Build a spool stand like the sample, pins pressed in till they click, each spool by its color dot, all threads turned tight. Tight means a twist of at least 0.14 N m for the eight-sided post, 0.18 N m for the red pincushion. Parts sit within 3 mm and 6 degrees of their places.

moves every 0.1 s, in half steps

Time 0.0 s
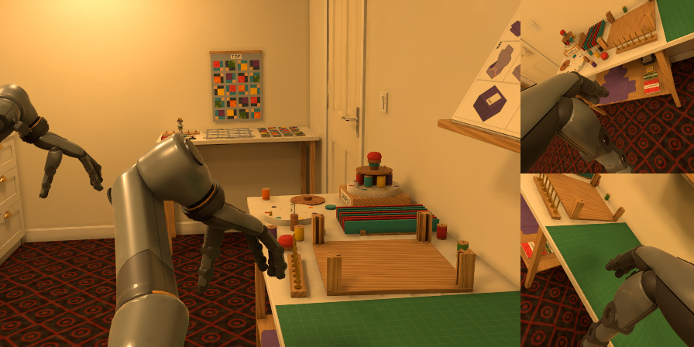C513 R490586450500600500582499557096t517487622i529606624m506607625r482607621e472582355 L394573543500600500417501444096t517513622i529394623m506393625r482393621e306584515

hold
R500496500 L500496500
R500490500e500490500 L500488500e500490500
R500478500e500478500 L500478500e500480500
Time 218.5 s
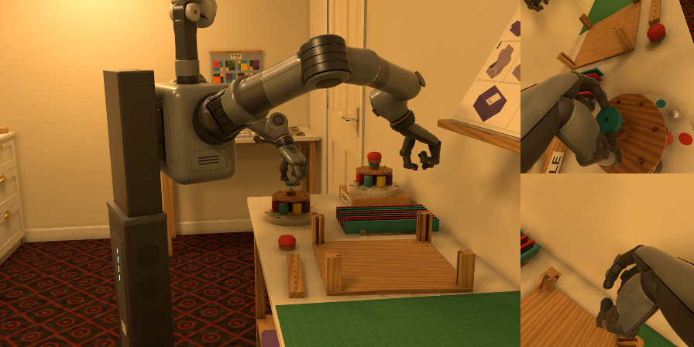C513 R605579602500600500599500512005t517531608i525561609m506544575r487541566e534507526 L525612698500600500440501580021t517479607i526429609m506455564r487458557e437529741

L498522501
L500528500
L500524500
hold
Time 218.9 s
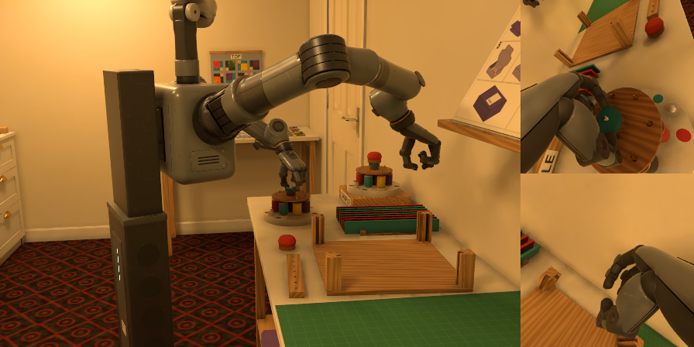C513 R605579602500600500599500512005t517531608i525561609m506544575r487541566e534507526 L525617698501600499440501580021t517479607i526429609m506455564r487458557e438532742

L500502500
hold
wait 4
L500502500
hold
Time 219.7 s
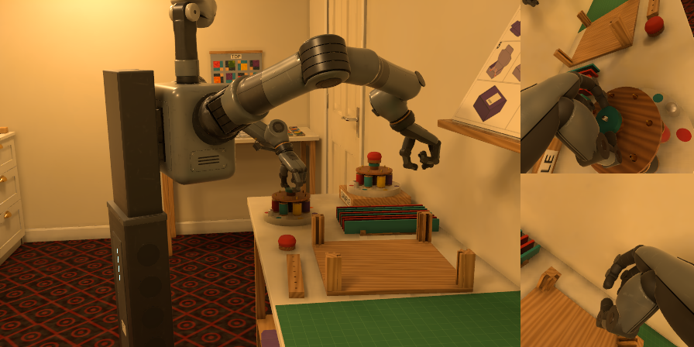C513 R605579602500600500599500512005t517531608i525561609m506544575r487541566e534507526 L525618698501600499440501580021t517479607i526429608m506455564r487458557e438532742

hold
Lt500496500i500505499
L498502501500498500500t500499500i500502500
Lt500501500i500499500
L499498498t500502500i500499500
L500476488t500502500i500498500
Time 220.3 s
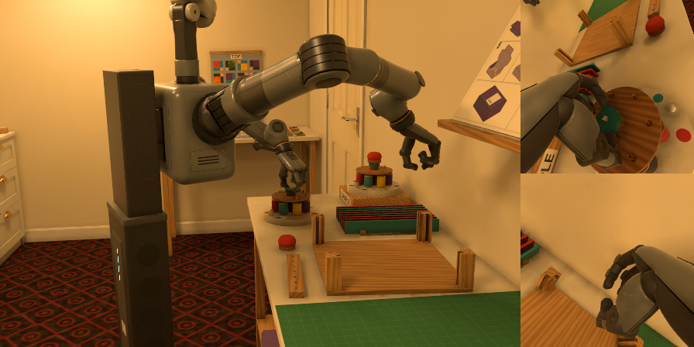C513 R605579602500600500599500512005t517531608i525561609m506544575r487541566e534507526 L525618698501600499439501579023t517480607i526427609m506455564r487458557e437532742

L500452472500502500500t500503500i500498500
L500450433500510500500i500498500
L500464392500518500500t501502499i500498500m500500501r500500501
R502500496 L501474374501522502500m500501505r500501505e568482491
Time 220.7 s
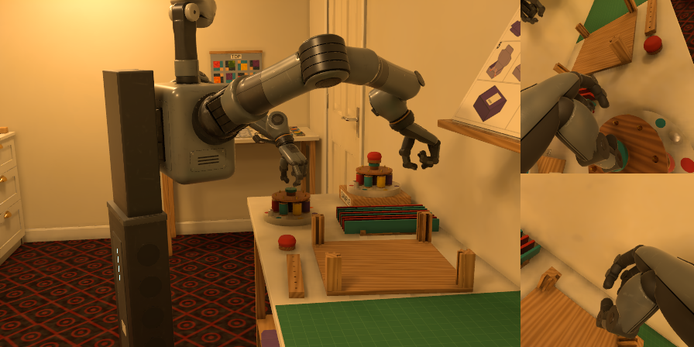C513 R605579602500600500599500512005t517531608i525561609m506544575r487541566e534507526 L525609685501600499445501583027t517483607i527425609m506455564r487458557e441528741

Re499494503 L503476373501522502500t500501500m500500506r500502506e580482486
L501476374501522502500m500500506r500502506
R499500503 L497478382500520500500m500500506r500501505
L496496410500514500500
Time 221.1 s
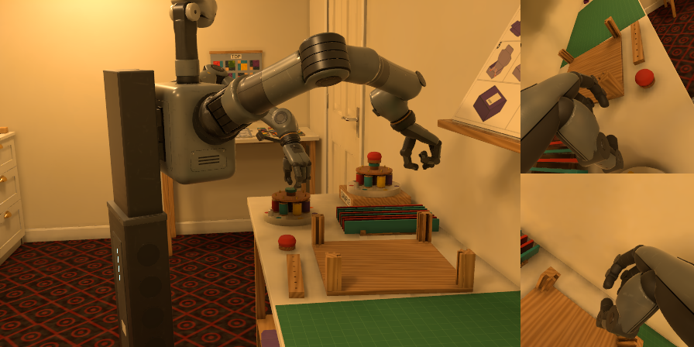C513 R605579601500600500599500512005t517531608i525561609m506544575r487541566e533506526 L525604658500600500459500591028t517484607i527424609m506456571r487460564e459524737

L498514444500510500500m500501503
L499516475
L499506494r500500501
hold
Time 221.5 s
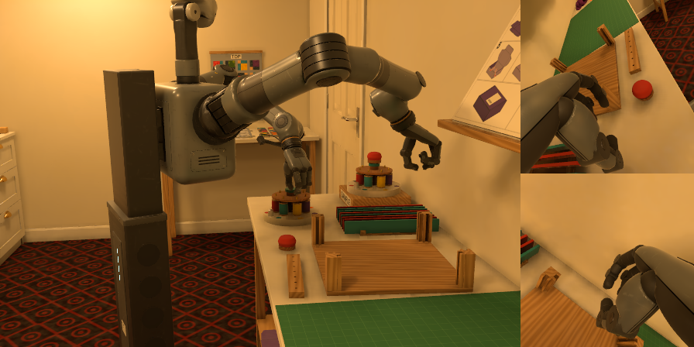C513 R605580602500600500599500512005t517531608i525561609m506544575r487541566e534506526 L525606650500600501463499593027t517484607i527424609m506456574r487460566e466525734

hold
hold
Lt500501503i500496505m500500504
Lt500508511i501487513m500496522
